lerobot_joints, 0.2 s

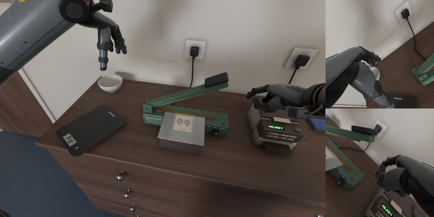R joints 115 105 -117 143 55 -39 65, 520 -189 1009, 20 10 -97, 93 28 22, 0, tips 35 77 94, 30 110 120, 6 40 65, -13 37 59. L joints 52 75 -16 121 74 -98 48, 546 264 1124, 0 0 -100, -100 0 0, 96, tips 17 13 122, 29 -106 123, 6 -107 125, -18 -107 121. Torso joints 564. Camera 132 18 1326, 73 16 -67, 22 -98 0
{"right_j1.pos": 114.7, "right_j2.pos": 104.6, "right_j3.pos": -116.6, "right_j4.pos": 143.4, "right_j5.pos": 54.6, "right_j6.pos": -38.7, "right_j7.pos": 64.8, "right_grip.pos": 0, "right_thumb_x.pos": 35.3, "right_thumb_y.pos": 77.0, "right_thumb_z.pos": 94.2, "right_index_x.pos": 29.5, "right_index_y.pos": 110.1, "right_index_z.pos": 120.1, "right_middle_x.pos": 5.6, "right_middle_y.pos": 40.0, "right_middle_z.pos": 64.9, "right_ring_x.pos": -13.0, "right_ring_y.pos": 37.4, "right_ring_z.pos": 59.3, "left_j1.pos": 52.0, "left_j2.pos": 75.2, "left_j3.pos": -15.6, "left_j4.pos": 121.0, "left_j5.pos": 74.2, "left_j6.pos": -97.6, "left_j7.pos": 48.4, "left_grip.pos": 100, "left_thumb_x.pos": 16.9, "left_thumb_y.pos": 12.7, "left_thumb_z.pos": 121.9, "left_index_x.pos": 29.1, "left_index_y.pos": -106.0, "left_index_z.pos": 123.5, "left_middle_x.pos": 5.6, "left_middle_y.pos": -106.9, "left_middle_z.pos": 124.6, "left_ring_x.pos": -18.0, "left_ring_y.pos": -107.0, "left_ring_z.pos": 121.0, "t1.pos": 563.6}

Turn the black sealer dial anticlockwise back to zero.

{"right_j1.pos": 129.8, "right_j2.pos": 104.8, "right_j3.pos": -136.3, "right_j4.pos": 143.6, "right_j5.pos": 48.1, "right_j6.pos": -34.3, "right_j7.pos": 66.7, "right_grip.pos": 0, "right_thumb_x.pos": 35.4, "right_thumb_y.pos": 76.9, "right_thumb_z.pos": 94.5, "right_index_x.pos": 29.3, "right_index_y.pos": 110.7, "right_index_z.pos": 119.8, "right_middle_x.pos": 5.6, "right_middle_y.pos": 40.0, "right_middle_z.pos": 64.8, "right_ring_x.pos": -12.9, "right_ring_y.pos": 37.4, "right_ring_z.pos": 59.2, "left_j1.pos": 52.0, "left_j2.pos": 75.2, "left_j3.pos": -15.6, "left_j4.pos": 121.0, "left_j5.pos": 74.2, "left_j6.pos": -97.6, "left_j7.pos": 48.4, "left_grip.pos": 100, "left_thumb_x.pos": 16.9, "left_thumb_y.pos": 12.7, "left_thumb_z.pos": 121.9, "left_index_x.pos": 29.1, "left_index_y.pos": -106.0, "left_index_z.pos": 123.5, "left_middle_x.pos": 5.6, "left_middle_y.pos": -106.9, "left_middle_z.pos": 124.6, "left_ring_x.pos": -18.0, "left_ring_y.pos": -107.0, "left_ring_z.pos": 121.0, "t1.pos": 563.3}
